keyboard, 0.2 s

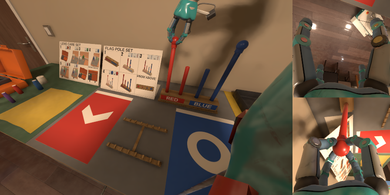R 130 73 495, -17 97 18, -94 -10 -34, 28, tips 0 -21 122, 20 0 122, 0 20 122, -21 0 123. L -444 -38 72, 0 100 0, 74 0 67, 126, tips 0 73 123, 73 0 123, 0 -73 123, -73 0 123. Base. Head -42 39. Camera 1234, 0 63 78, 100 0 0

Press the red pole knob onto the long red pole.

R> x15
